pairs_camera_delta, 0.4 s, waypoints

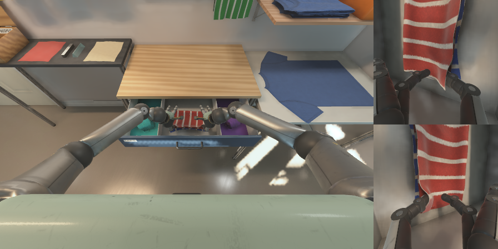R 108 -12 883, -20 13 97, -1 -99 13, 22, tips 0 -21 145, 23 103 129, 0 19 146, -23 102 130. L -85 -12 891, 21 14 97, 0 99 -14, 22, tips 0 21 145, 23 -101 131, 0 -19 147, -23 -103 129. Base. Head 0 57. Camera 1450, 0 -54 -84

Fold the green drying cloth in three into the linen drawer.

R: position x=+0 y=-2 z=-1 rotation rx=-0.4 ry=+0.0 rz=+0.0 grip=+10 thumb thumb_x=+0 thumb_y=-5 thumb_z=+0 index index_x=+0 index_y=+0 index_z=+0 middle middle_x=+0 middle_y=+6 middle_z=+0 ring ring_x=+0 ring_y=+1 ring_z=+0 | L: position x=+0 y=-1 z=-2 rotation rx=-0.6 ry=+0.0 rz=+0.0 grip=+10 thumb thumb_x=+0 thumb_y=+5 thumb_z=+0 index index_x=+0 index_y=-3 index_z=-3 middle middle_x=+0 middle_y=-5 middle_z=+0 ring ring_x=+0 ring_y=+0 ring_z=+0 | base forward=+0 left=+0 turn_left=+0.0 | head pan=+0.0 tilt=-0.1
